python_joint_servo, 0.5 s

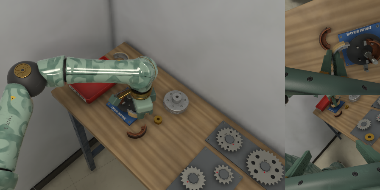R joints 82 38 -31 136 -113 100 5, 391 -57 1081, 16 77 -62, 87 -41 -29, 110. L joints 120 51 -108 87 133 -102 43, 578 324 902, -1 -2 -100, 38 92 -2, 7. Torso joints 202. Camera 279 -40 1673, 37 44 -82, 79 -61 3
right.servo_j([1.438, 0.666, -0.542, 2.371, -1.977, 1.738, 0.079])
right.gripper.move(0.110)
left.servo_j([2.101, 0.886, -1.879, 1.517, 2.321, -1.785, 0.759])
left.gripper.move(0.007)
torso.move(0.202)

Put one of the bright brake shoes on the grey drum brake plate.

right.servo_j([1.439, 0.666, -0.542, 2.371, -1.977, 1.739, 0.079])
left.servo_j([2.119, 0.870, -1.942, 1.310, 2.351, -1.775, 1.078])
left.gripper.move(0.000)
